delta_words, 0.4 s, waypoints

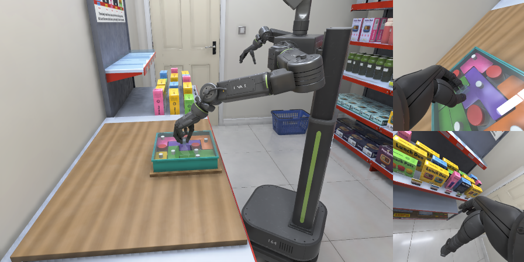R 333 248 1685, 0 100 0, -85 0 53, 81, tips 13 -10 103, 18 89 104, 3 90 105, -11 90 102, -24 88 86. L -52 398 830, -3 100 1, 100 3 5, 7, tips 13 -30 104, 19 -50 105, 5 -49 105, -9 -35 47, -18 -35 43. Base. Camera 490, -1 40 92, 100 2 0

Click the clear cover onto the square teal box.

R right 1t500500500 L right 1 down 12 away 1 tipaway 0 close 7t502486495i499508497m500508496r500500500l500500500 B500500500
